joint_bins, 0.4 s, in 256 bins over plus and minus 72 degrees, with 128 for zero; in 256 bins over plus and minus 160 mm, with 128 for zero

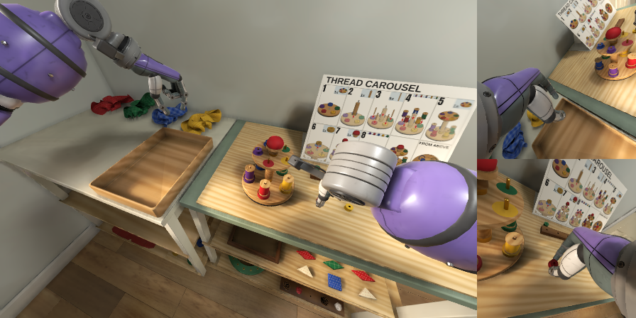R joints 99 36 -72 127 -141 113 -81, 479 -101 81, 0 1 -100, 91 -41 0, 7, tips 15 30 125, 16 61 125, 6 44 67, -10 41 59. L joints 108 72 -51 96 94 -79 -8, 535 344 230, 0 -1 -100, -86 51 0, 18, tips 15 -24 124, 15 -70 125, 6 -43 74, -10 -40 66. Torso joints 331. Base. Head 20 43. Camera 190 28 436, 69 24 -68, 33 -94 0

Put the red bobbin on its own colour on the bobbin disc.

176 102 96 115 180 129 190 0 128 128 128 128 128 128 128 129 127 128 128 128 128 128 128 128 128 128 128 45 128 128 128 128 128 128 128 128 128 128 128 128 128 128 128 128 128 128
